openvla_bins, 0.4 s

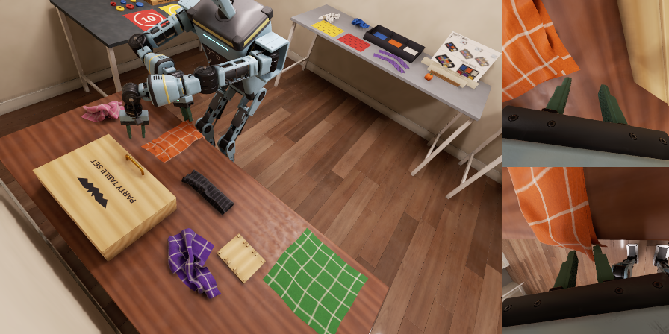R -328 -253 1414, 18 87 46, -77 -16 61, 26. L -518 -145 1223, -19 71 68, -94 7 -33, 44. Base. Camera 1005, 19 -62 -76

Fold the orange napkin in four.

119 115 129 139 117 139 60 128 128 128 128 128 128 103 128 128 128
